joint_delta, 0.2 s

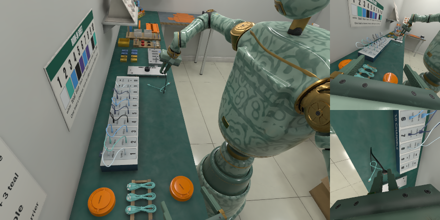R joints 68 87 -78 135 86 -95 -8, 365 -401 203, 29 -21 -93, 95 2 30, 14. L joints 3 52 4 94 157 -92 123, 409 312 227, 22 -95 -20, -97 -23 -1, 110. Torso joints 383. Base. Camera 532 495 717, -17 -73 -66, -99 15 9

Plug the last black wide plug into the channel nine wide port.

R526543539509533614396486 L499500500501500500500500 B500500500
